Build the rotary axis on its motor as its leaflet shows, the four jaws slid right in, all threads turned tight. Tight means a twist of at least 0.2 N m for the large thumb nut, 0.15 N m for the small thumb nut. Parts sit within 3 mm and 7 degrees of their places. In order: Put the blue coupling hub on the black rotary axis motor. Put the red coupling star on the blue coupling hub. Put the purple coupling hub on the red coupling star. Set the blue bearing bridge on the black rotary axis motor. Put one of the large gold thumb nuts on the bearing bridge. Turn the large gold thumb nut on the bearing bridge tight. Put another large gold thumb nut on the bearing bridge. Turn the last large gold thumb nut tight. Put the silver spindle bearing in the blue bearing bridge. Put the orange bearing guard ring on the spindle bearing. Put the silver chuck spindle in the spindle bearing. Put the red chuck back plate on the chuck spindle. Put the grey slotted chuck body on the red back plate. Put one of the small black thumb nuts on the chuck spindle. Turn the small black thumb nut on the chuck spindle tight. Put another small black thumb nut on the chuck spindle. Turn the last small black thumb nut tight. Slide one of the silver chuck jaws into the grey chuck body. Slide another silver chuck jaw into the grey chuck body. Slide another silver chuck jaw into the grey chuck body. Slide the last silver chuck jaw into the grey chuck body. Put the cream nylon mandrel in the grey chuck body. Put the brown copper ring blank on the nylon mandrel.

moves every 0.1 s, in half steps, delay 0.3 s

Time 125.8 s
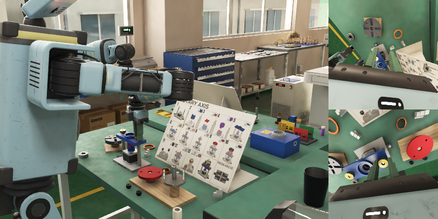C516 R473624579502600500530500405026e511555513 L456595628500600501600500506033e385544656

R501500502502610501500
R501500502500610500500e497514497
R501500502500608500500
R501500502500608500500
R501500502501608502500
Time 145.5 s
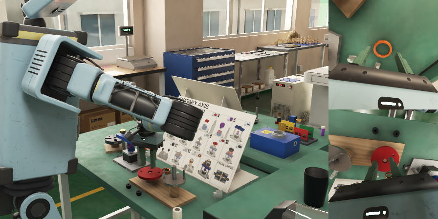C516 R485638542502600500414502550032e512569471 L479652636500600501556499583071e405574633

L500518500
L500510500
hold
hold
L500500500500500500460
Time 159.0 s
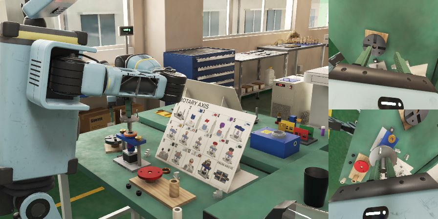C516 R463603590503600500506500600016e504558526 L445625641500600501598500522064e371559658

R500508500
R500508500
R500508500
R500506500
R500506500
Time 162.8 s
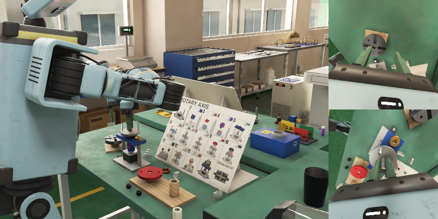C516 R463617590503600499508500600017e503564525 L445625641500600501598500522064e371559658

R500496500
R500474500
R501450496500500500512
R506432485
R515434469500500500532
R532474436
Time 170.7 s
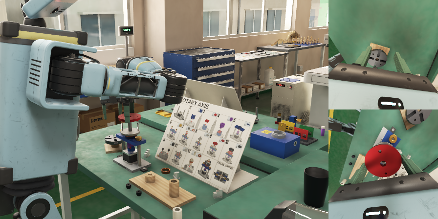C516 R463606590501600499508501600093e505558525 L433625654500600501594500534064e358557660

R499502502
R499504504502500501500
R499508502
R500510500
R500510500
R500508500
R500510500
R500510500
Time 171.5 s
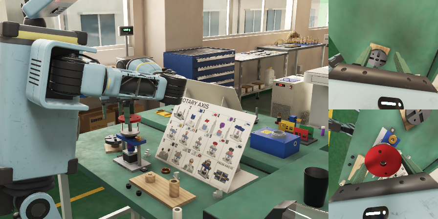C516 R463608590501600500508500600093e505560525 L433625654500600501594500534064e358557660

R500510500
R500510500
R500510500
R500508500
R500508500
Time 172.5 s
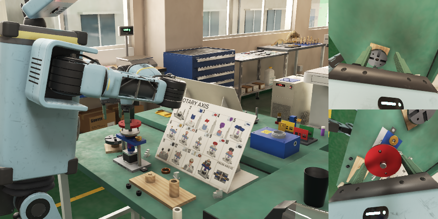C516 R463613590501600500508500600093e504563524 L433625654500600501594500534064e358557660

R500510500
R500510500
R500510500
R500508500
R500508500
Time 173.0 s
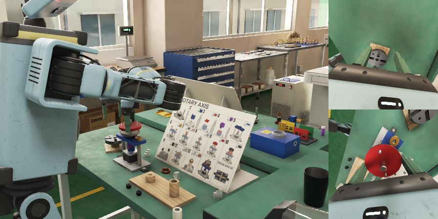C516 R463616590501600500508500600093e504564524 L433625654500600501594500534064e358557660

R500508500
R500510500
R500510500
R500508500
hold
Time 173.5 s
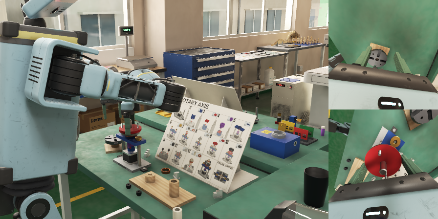C516 R463619590501600500507500600093e503565524 L433625654500600501594500534064e358557660

hold
hold
hold
R500500500500500500500
hold
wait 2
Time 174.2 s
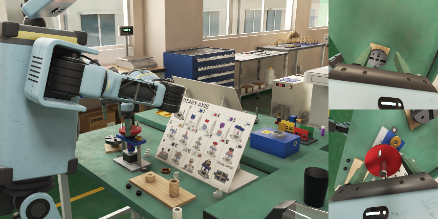C516 R463620590502600500507500600093e503566524 L433625654500600501594500534064e358557660

R500500500500500500513
hold
hold
hold
R500492500 L501500496498492499511
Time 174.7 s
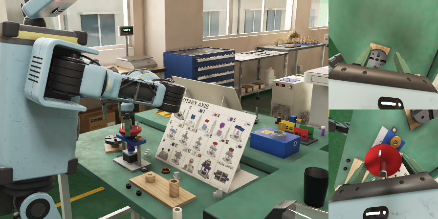C516 R463620590502600500507500600106e503566524 L433625654500600501594500534064e358557660

R500470500 L502496484498476499500
R500440500 L508506463500456500530
R502408501 L517534430500436500500e523546486
R505394491500498500500 L520558412500426500521e531564478
R512406470500492500500 L518562422500430500500e531556479
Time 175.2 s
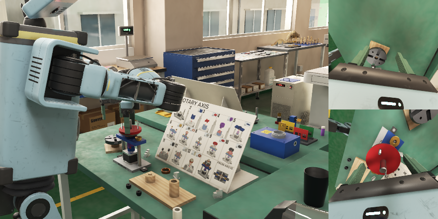C516 R463613590502600500508500600106e504563524 L434625651500600500587500550089e359558660

R524444444500484500500e535450456 L513552446500446500500
R535504420498482499500e542472424 L506538471498470499500
R540550409498484499500e537508402 L503518488
R540578407498486501500e529534396 L501508496
R538584409499488502500
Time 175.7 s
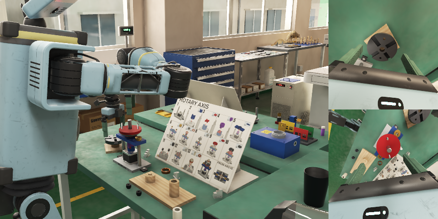C516 R467595582502600501500499600106e509552520 L438638634500600501551500586110e365570656

R537586413500488500500 L499500502
R536590416500488500500
R535592420498486499500
R530590428498488499500
R524576444500490500500
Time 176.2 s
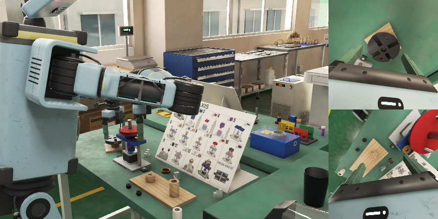C516 R478618556501600500486500599106e515561488 L438640634500600500550500587110e365571655

R517560461500492500500
R510538480 L500500500
R504520493
R501508498
hold
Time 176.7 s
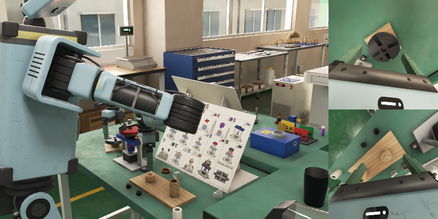C516 R484636542501600499477501597106e513566473 L438640634500600500550500587110e365571655

hold
L500510500
L499520502502502501500
L499530502
L499532502
L500524500
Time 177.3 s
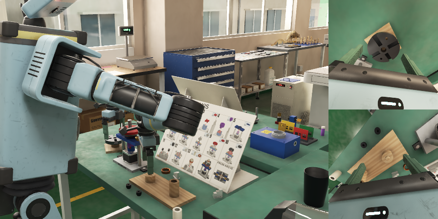C516 R484638542501600499478501597106e513566472 L438641634500600500550500587110e366572654

L502512501
L502506501
hold
hold
L498500499500500500460
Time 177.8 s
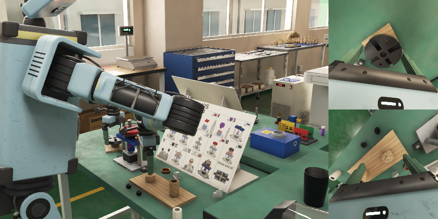C516 R484638542501600499478501597106e513566472 L438647634500600501551499586110e366574653

L498500499500500500460
L500500500500500500460
L500500500500500500460
L500500500500500500490
L500500500500500500490
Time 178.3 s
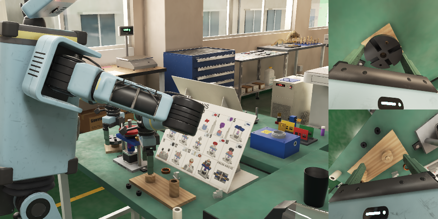C516 R484638542501600499478501597106e513566472 L438647634500600501551499586094e366575653

L500500500500500500490
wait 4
L500478500
L502452499500498500500
L518418486501488498500
R500500500 L529396469500480500500
L542392452500476500500
L551400444500476500500
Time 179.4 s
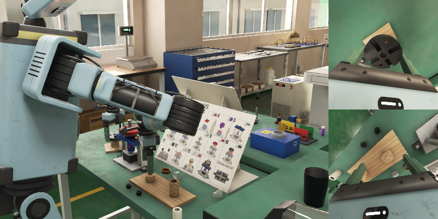C516 R484638542501600499478501597106e513566472 L439639633500600501547499588094e367572654

L557410437499478502500e581472485
L562414432500478500500e587470478
L565420429500476500500e590472469
L565428431500474500500e587476462
L557446437500474500500e575480463
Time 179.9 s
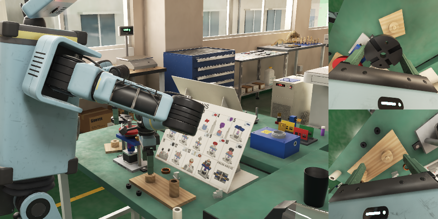C516 R484638542501600499478501597106e513567472 L453613618500600501527499596094e385565652

L545466450498478499500e557486466
L527486468498486499500e533494478
L514498487
L503504497
hold
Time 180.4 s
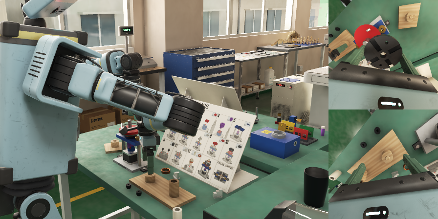C516 R484638542501600499478501597106e513566472 L466602603499600500507500600094e402560643

hold
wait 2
L493492481
L487490463e509486496
L481498447e514480495
L481508447502500499500e513492491
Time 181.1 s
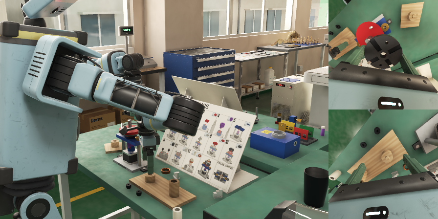C516 R484638542501600499478501597106e513567472 L467603603499600500507500600094e402561642

L484512460e509506490
L493508481e504506495
L497504495e501502498
Le502500501
hold
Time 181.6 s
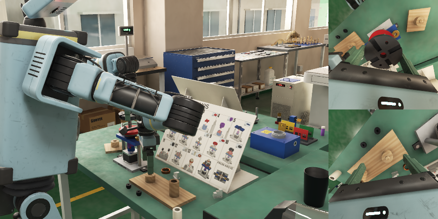C516 R484638542501600499478501597106e513567472 L463604591500600502507498600094e405559640

hold
hold
hold
hold
L500498500
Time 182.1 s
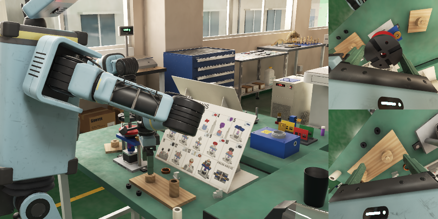C516 R484638542501600499478501597106e513567472 L463605591500600501507499600094e405560640

L502500501
L502504501
L500506500
L498506499
L498506499
L500508500
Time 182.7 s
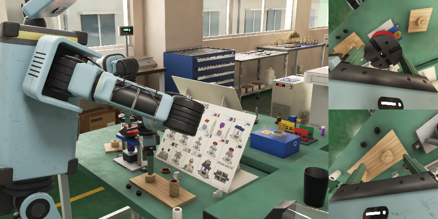C516 R484638542501600499478501597106e513567472 L463606591500600501507499600094e405560640

L502510501
L500506500
L500504500
L502506501
L502506501
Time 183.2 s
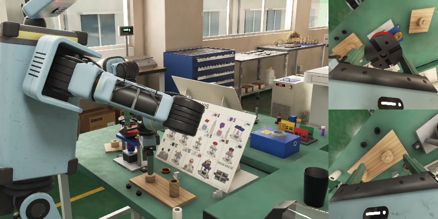C516 R484638542501600499478501597106e513567472 L463610591500600501507499600094e405562640

L500506500
L500506500
L500508500
L500508500
L500506500
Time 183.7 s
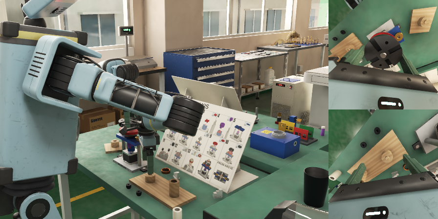C516 R484638542501600499478501597106e513567472 L463612591500600501507499600094e404564640

L500506500
L500506500
L500506500
L500506500
L500506500
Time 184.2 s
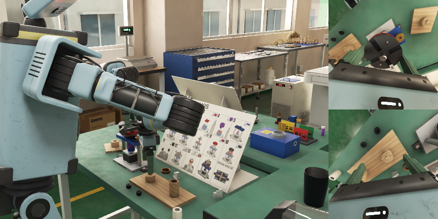C516 R484638542501600499478501597106e513567472 L463615591500600501507499600094e404565639

L500504500
hold
hold
L500496500500500500500
hold
hold
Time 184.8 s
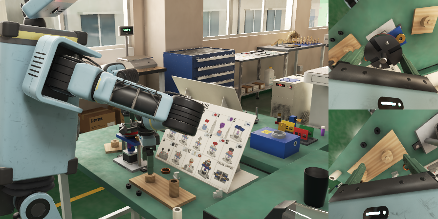C516 R484638542501600499478501597106e513567472 L463617591500600501507499600094e404566639

hold
L500500500500500500512
hold
hold
hold
R501498498500496500490 L500492500
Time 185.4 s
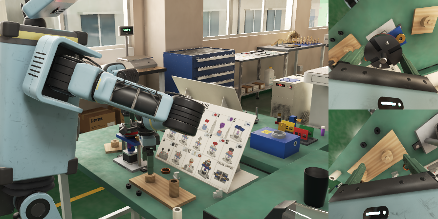C516 R484638542501600499478501597106e513567472 L463617591500600501507499600106e404566639

R498496493500490500500 L500474500
R492498483500482500470 L490456512
R485510465500470500500 L468452539
R479526449500460500466 L446460566
R475540441500458500500 L434474581
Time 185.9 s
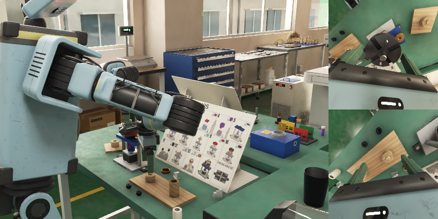C516 R484638540501600499471501596082e513566471 L462612592500600501507499600106e403564641

R476546446500460500476 L428486588
R483540458500468500500 L427492590
R489530474500478500500 L427496590e397482542
R493520488500488500500 L427500590
R497514495 L427504590
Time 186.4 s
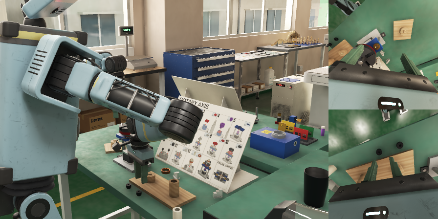C516 R478647527501600499441502581034e511567463 L447605610500600501507499600106e387561652

L428508588
R500502500 L434510581
L446514566
L462518548
L480518526
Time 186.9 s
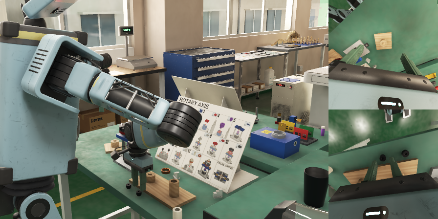C516 R477651525501600499435501576034e510569461 L427606634500600501507499600106e358557660

L493512510
hold
hold
hold
R499508498
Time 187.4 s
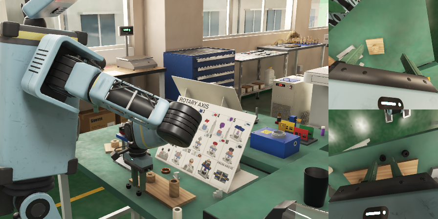C516 R477651525501600499435502576034e510569461 L420610643500600501507499600106e346556660

R499516496
R499524498e499504504
R498528499e498506506
R500522500e499508504
R501514498500502500500e500506500
hold
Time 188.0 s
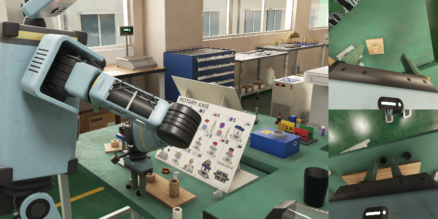C516 R477655525501600499435501576034e509570462 L420610643500600501507499600106e346556660

hold
hold
R500500500500500500466
hold
hold
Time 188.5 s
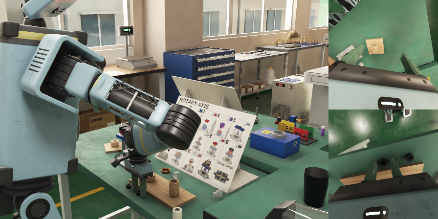C516 R477657524501600499436501577034e509571462 L420610643500600501507499600106e346556660

hold
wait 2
R500476500
R500448500
R500412500500498500500
R499392504500490500500
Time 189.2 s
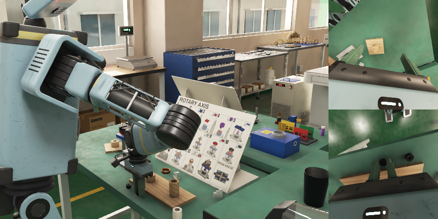C516 R477657524502600499436501577019e509571462 L420610643500600501507499600106e346556660

R496404513500456500500e516454511
R491430526498422499500e521464537
R486444542498404499500e521474560
R481450555500400500500e521476574
R478450564500400500500
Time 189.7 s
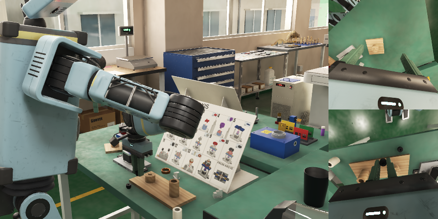C516 R477633526502600500421501561019e513560462 L420610643500600501507499600106e346556660

R476450572500402500500
R473452582500402500500
R472454588500400500500
R471458590500400500500e491464607
R470460591500402500500
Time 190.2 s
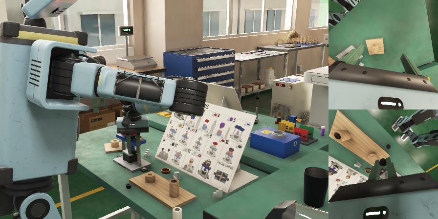C516 R471620543501600500403501474019e517553485 L420610643500600501507499600106e346556660

R469462591502400501500
R469468589502400501500
R473472584502400501500
R474476580502400501500
R476484570502402501500
